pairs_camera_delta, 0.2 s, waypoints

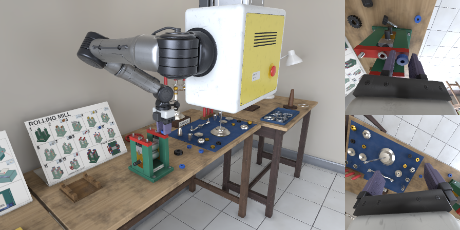R 244 -143 1338, 39 88 25, -12 32 -94, 94. L -38 68 1105, 2 95 32, 67 23 -71, 34. Base. Camera 625, -2 -95 -32

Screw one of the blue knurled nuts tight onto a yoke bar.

R: position x=+0 y=+0 z=+0 | L: position x=+0 y=+0 z=+0 rotation rx=-0.6 ry=-23.6 rz=-8.1 | base forward=+0 left=+0 turn_left=+0.0
